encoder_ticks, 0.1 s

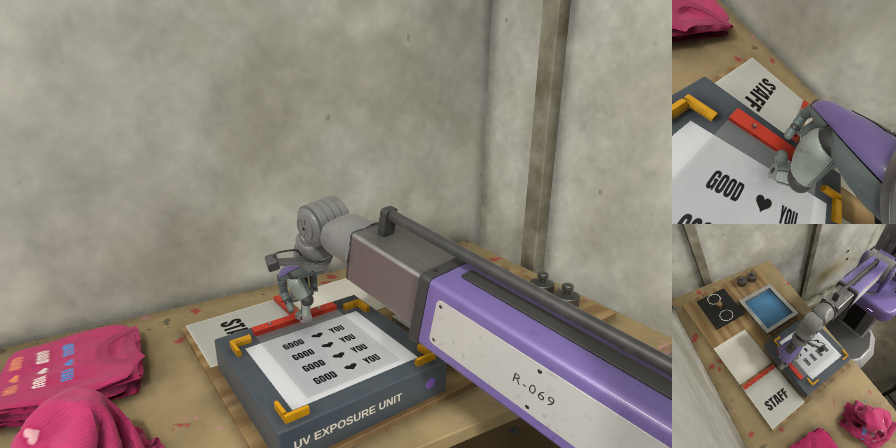R joints -4 101 110 -5 -69 11, 724 53 78, -8 2 -100, 99 -10 -9, 4, tips 17 30 104, 18 65 105, 7 33 70, -7 28 65, -17 31 57. Torso joints 498. Base. Camera 24 438 531, 78 -54 -33, -58 -81 -4
1998,3194,110,1988,1262,2174,4,17,30,104,18,65,105,7,33,70,-7,28,65,-17,31,57,498,0,0,2048

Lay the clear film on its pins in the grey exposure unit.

1994,3220,106,1976,1263,2176,10,17,27,104,17,69,106,7,34,81,-8,29,71,-17,31,65,498,0,0,2048
